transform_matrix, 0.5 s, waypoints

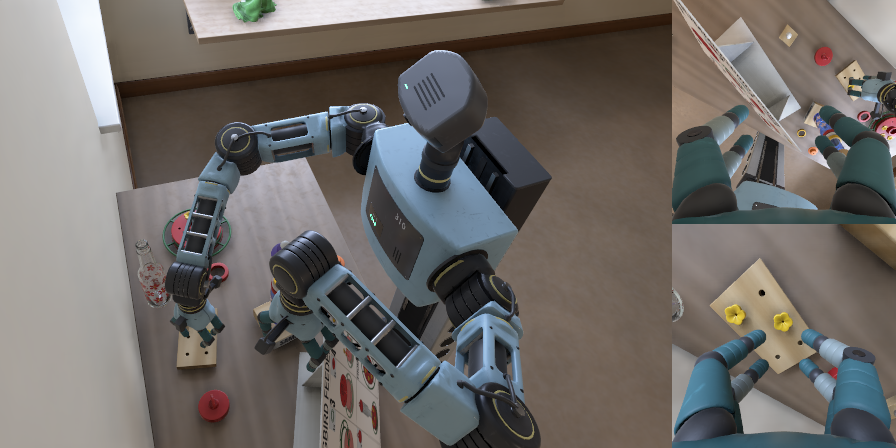R 514 -80 72, 0 0 -100, -61 79 0, 35, tips 18 -26 131, 19 26 131, -19 25 131, -19 -26 131. L 381 170 409, 0 0 -100, 52 -86 0, 72, tips 19 44 131, 19 -44 131, -19 -44 131, -19 44 131. Base. Camera 539 503 1162, -32 -55 -77, -91 40 10
right matrix: -0.789 -0.615 -0.003 0.514 -0.615 0.789 0.002 -0.080 0.001 0.004 -1.000 0.072; gripper: 0.035; thumb: 0.018 -0.026 0.131; index: 0.019 0.026 0.131; middle: -0.019 0.025 0.131; ring: -0.019 -0.026 0.131
left matrix: 0.857 0.516 0.000 0.381 0.516 -0.857 -0.003 0.170 -0.002 0.003 -1.000 0.409; gripper: 0.072; thumb: 0.019 0.044 0.131; index: 0.019 -0.044 0.131; middle: -0.019 -0.044 0.131; ring: -0.019 0.044 0.131
base: 0.000 0.000 0.000

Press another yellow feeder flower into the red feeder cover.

right matrix: -0.794 -0.608 0.003 0.515 -0.608 0.794 -0.001 -0.081 -0.002 -0.002 -1.000 0.033; thumb: 0.018 -0.027 0.131
left matrix: 0.857 0.516 0.000 0.381 0.516 -0.857 -0.003 0.169 -0.001 0.002 -1.000 0.409; thumb: 0.018 0.044 0.131
